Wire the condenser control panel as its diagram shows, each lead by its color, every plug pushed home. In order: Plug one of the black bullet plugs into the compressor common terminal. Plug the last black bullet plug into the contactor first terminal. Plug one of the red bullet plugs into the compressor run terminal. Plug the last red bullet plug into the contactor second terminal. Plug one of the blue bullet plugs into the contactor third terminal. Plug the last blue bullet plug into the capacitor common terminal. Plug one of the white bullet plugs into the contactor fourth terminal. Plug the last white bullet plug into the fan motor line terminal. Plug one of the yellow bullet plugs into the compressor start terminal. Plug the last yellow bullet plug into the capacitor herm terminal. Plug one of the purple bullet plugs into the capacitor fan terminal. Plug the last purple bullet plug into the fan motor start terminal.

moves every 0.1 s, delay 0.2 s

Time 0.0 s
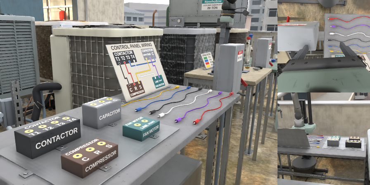C516 R613526589494600498452496412110e669447519

hold
B500502504
B500507513
B500514527
B500521540
B501526551
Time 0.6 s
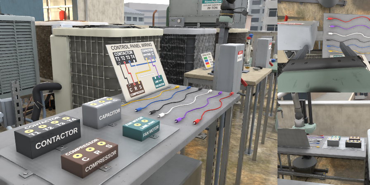C516 R609526586494600498454495411110e668447518

B503531559
B504535566
B506538571
B509538574
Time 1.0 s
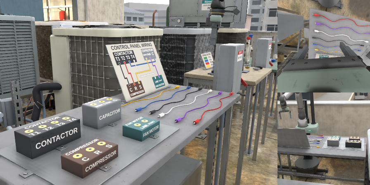C516 R589526562494600497470495405110e659447505

B511537573
B512534569
B512531563
B512526556
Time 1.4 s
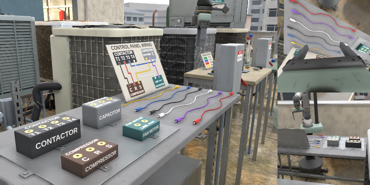C516 R566526525495600496492496400110e647447486

B511520546
B509515534
B505508521
B501502509
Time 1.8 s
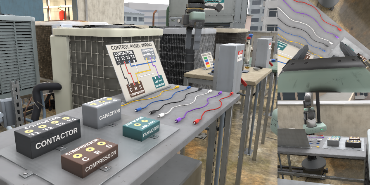C516 R553526498496600495508496400110e638447470

hold
hold
hold
hold
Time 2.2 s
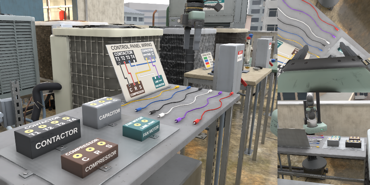C516 R551526494496600495510496401110e637447468

R496507500498497502460
R490516501495493505460
R482528502492487509460
R475537501489482514460
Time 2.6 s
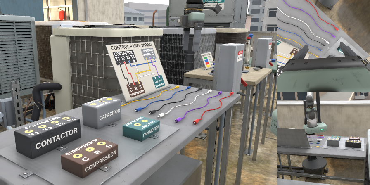C516 R550528494494600493514493401096e636447468

R471543501488479517460
R470545502489479519464
R470546503490480521500
R470545503491480522500
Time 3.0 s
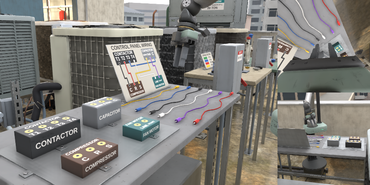C516 R539545494479594473543484411023e625450470

R472543503492481523500
R474539502493484522500
R480530502495489517500
R487519501497493512500
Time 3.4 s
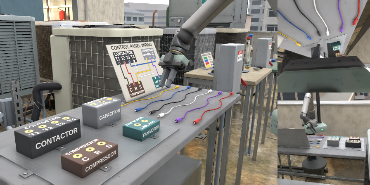C516 R526564495461579452571492430023e608459481

R494508499499496506500
R498502500500499502500
hold
hold
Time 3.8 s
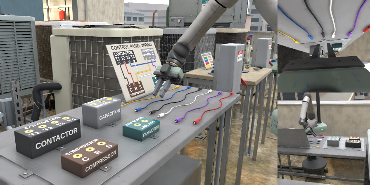C516 R522572495456571445578500437023e600466490

hold
R499505498500499500505
R498512496500498500500
R495521494500497500500
R493526493500496500500
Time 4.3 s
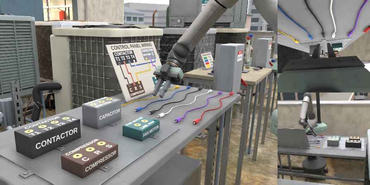C516 R521572495455571445578500437023e599467490

R493526492500496499500
R493521492
R495514494
R497507496
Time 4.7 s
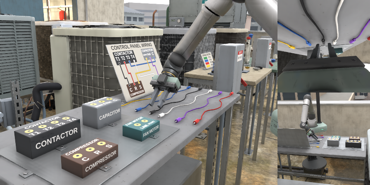C516 R519582492459571443581500442028e592473492

hold
R500501499
hold
hold
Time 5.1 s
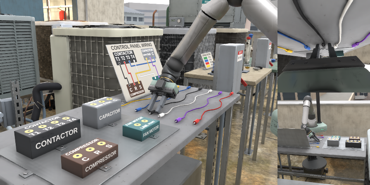C516 R517586490459571443581500442028e590475492

hold
R500502500
R500503500
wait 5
R499502499500500500500
R499502498500500500472
hold
hold
hold
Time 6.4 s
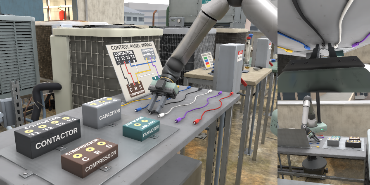C516 R517586490459571442581500442027e590475493

R498500499501500500500
R496494497503498503500
R492485494506494507500
R483476488512488512500
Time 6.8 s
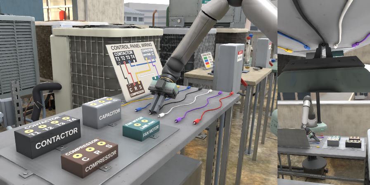C516 R517586490459571443581500442011e590475492

R472471480517483516500
R463473473519481518500
R458478469520480519500
R455481466521479519500
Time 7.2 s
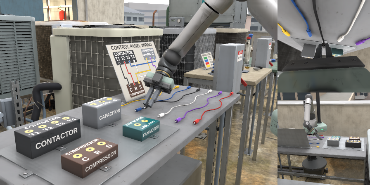C516 R509577484456573447588524459011e593471487

R456482464522480519500
R463485460522480518500
R471490455523479517500
R480495449523479516500
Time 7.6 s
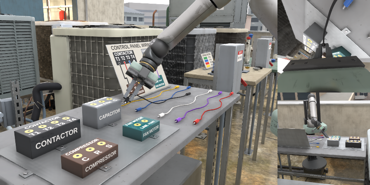C516 R490568469450574456583556500011e591471478

R488499444523479515500
R492500442524479513500
R493501442525479511500
R493501442525478510500
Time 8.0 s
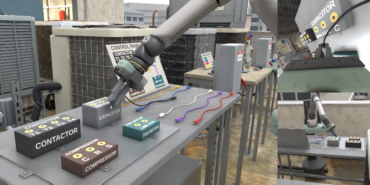C516 R481565447444575465559566546012e589471467

R493501442525478510500
R492500442525479511500
R492500442526479512500
R491500443526479512500
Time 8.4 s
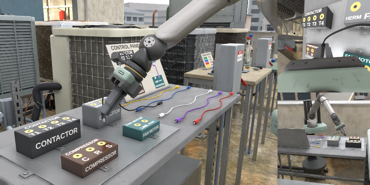C516 R478566421441577474527548583012e589473448

R490501445524481511500
R486504454519485510500
R483507466513489508500
R484509482507494504500
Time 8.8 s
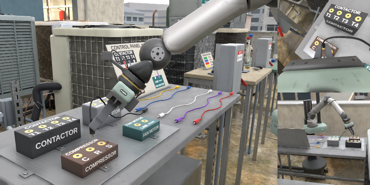C516 R474566395435574484491514599012e592482424

R488508493
R493504498
hold
hold
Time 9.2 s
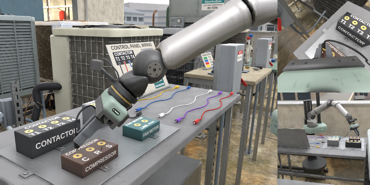C516 R468569385431571486480500598012e589492415

hold
hold
hold
hold
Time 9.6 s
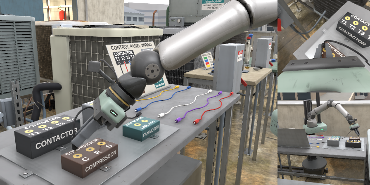C516 R467570385431571486481500598012e588493415

R500500501
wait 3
R502501502500500501500
R504503504500500502500
R504504503
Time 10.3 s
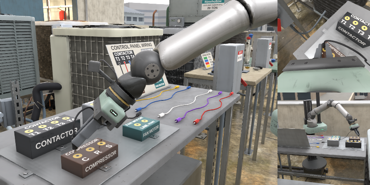C516 R467570386431571486481500598012e588493416

R501505501
R500507500
R500508500
R500508500
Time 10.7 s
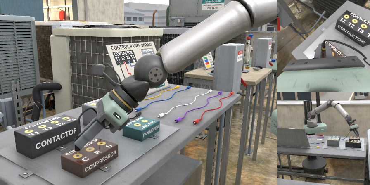C516 R469572387430570486481500598012e589492416

R500509501501500499500
R500508501
hold
hold
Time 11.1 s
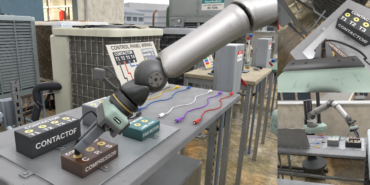C516 R469573386429569486480500598012e588493415

R500513501501500497500
R500518501
R500516501
R500513501
R500505501501500498500
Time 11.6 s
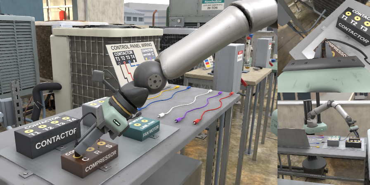C516 R468575386429569486480500598012e588494415

R501498501500500499500
R501496501
hold
hold
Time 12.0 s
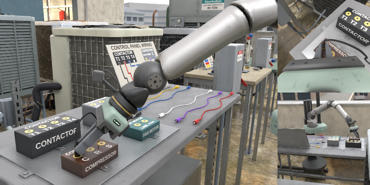C516 R468575386430570486480500598012e588493416

R501496501500500501512
hold
hold
hold
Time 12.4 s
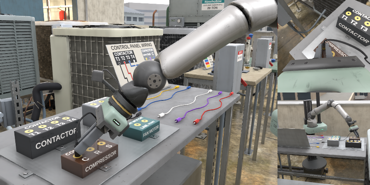C516 R468574386430570486480500598019e588493416

R503498500501500499500
R510494502501501498500
R520487505501501498500
R530481508502500498500
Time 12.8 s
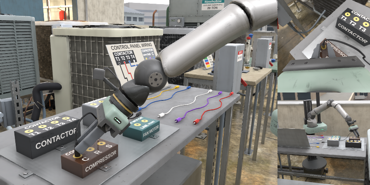C516 R469573387430570486480499598024e589492416

R532481516506499498500
R526487526511497498500e525479497
R517493537516496499500e518487497
R510498544519495499500e510492500
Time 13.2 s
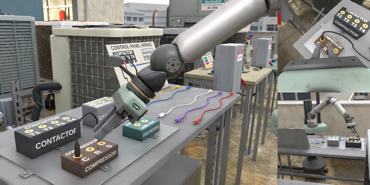C516 R481566391432572489480496598024e598481416

R506502548520494498500e504495502
R505503549519493496500e501496505
R506503549519493493500e497496508
R507504549519493489500e493497512
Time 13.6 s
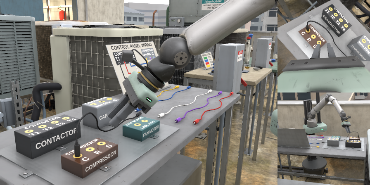C516 R486565410433574504472470591024e603477416

R508505549519493484500e489498515
R508504549518493481500e485501518
R509504548516492478500e482503520
R510504549514492475500e478507521
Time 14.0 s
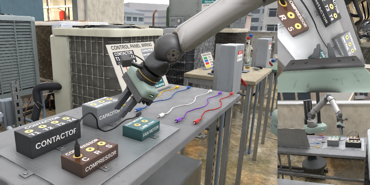C516 R489567432445581519455452575024e600475422

R511504549513493472500
R511504548512493469500
R512503547510493467500
R512502545507494466500
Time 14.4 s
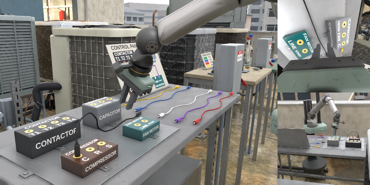C516 R493568453474590534430458558024e591478431

R511501537505495471500
R508501526503497479500
R505499514502499487500
R502500506
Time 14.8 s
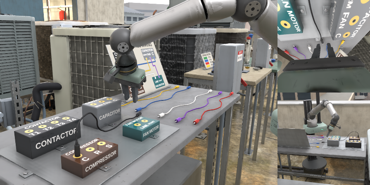C516 R497569472514588545412490546024e576491441

hold
hold
hold
hold
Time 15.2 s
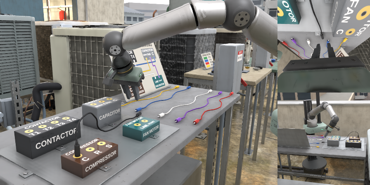C516 R499569476523586546411500545024e572496444

R503506503498498501500
R506513508496496501500
R510521514494495502500
R512529517493494503500
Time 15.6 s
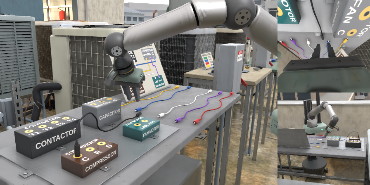C516 R500571477522587545410500543024e573495444

R510529515494495503500
R506526509496497502500
R503519504
R501511502500499501500
